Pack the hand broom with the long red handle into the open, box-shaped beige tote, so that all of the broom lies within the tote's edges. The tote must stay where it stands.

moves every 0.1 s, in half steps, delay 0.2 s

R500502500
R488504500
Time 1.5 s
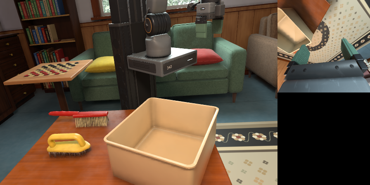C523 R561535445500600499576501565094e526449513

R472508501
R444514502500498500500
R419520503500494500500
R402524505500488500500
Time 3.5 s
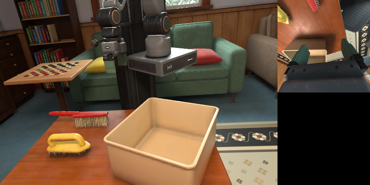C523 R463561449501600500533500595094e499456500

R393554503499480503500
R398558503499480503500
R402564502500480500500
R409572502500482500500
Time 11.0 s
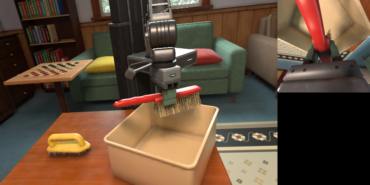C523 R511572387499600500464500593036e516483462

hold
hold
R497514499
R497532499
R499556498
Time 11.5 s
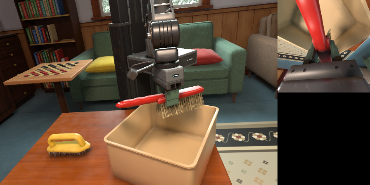C523 R512572387500600500464500593036e516484461

R500572500
R500584500
R500588500
R500588500
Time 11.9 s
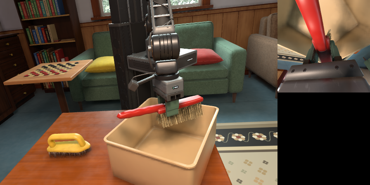C523 R512585387500600500464500593036e515491457

R500584500
R500572500
R500558500
R500544500
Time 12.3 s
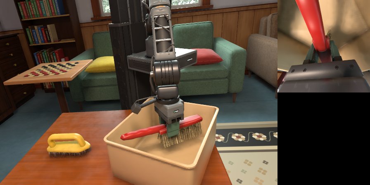C523 R512603387500600500464500593036e515502453

R500534500
R500524500
R500518500
hold
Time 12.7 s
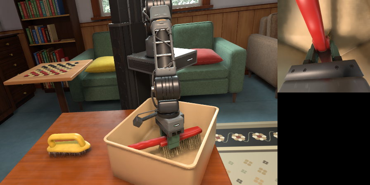C523 R512612387500600500464500593036e515508451

hold
R500500500
hold
R500502500500500500540
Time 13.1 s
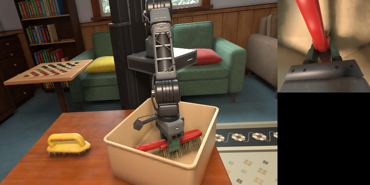C523 R512613387500600500464500593036e515509451

R500502500500500500540
R500502500500500500540
R500502500502500499540
R500502500502500499540
R500502500500500500534
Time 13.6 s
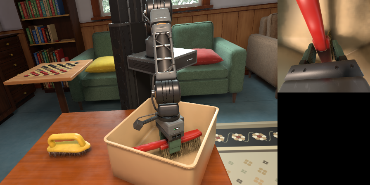C523 R512613387500600500464500593060e515509451

hold
hold
hold
hold
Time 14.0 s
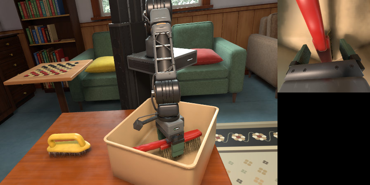C523 R512613387500600500464500593094e515509451

R500500500
R500488500
R500472500
R500450500
R500434500
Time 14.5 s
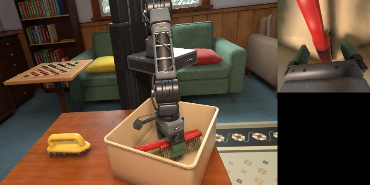C523 R512611387500600500464500593094e515507452

R500418500
R500410500
R500406500
R500408500
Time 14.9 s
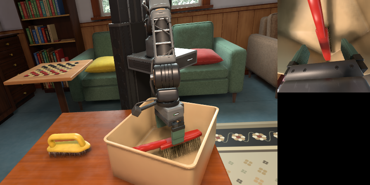C523 R512596387500600500464500593094e515495456

R501420502
R500432500
R500452500
R500468500
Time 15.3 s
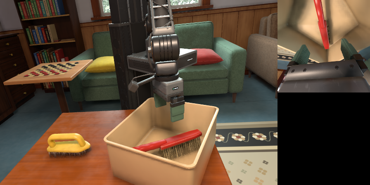C523 R512577387500600500464500593094e516485461

R500486500
hold
hold
hold
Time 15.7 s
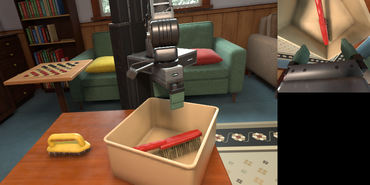C523 R512571387500600500464500593094e516483462

hold
hold
hold
hold
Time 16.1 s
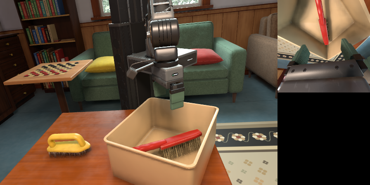C523 R512571387500600500464500593094e516483462

hold
hold
hold
hold
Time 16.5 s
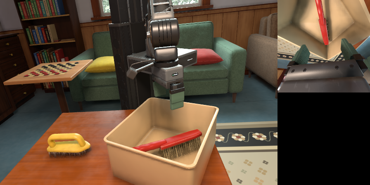C523 R512571387500600500464500593094e516483462

done
